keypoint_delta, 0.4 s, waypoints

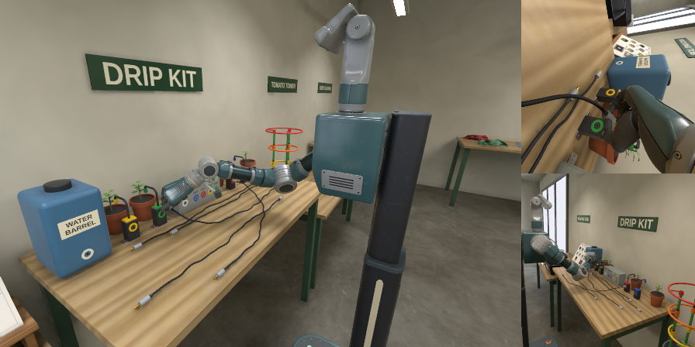R -345 427 848, -57 75 34, -51 1 -86, 2, tips 17 35 105, 18 58 108, 7 45 62, -10 43 55, -22 42 51. Base. Camera 513, 0 31 95, 100 -2 0

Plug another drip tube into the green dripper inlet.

R498501501498500496503500504t503519490i505480487m500500501r500500500l500500500
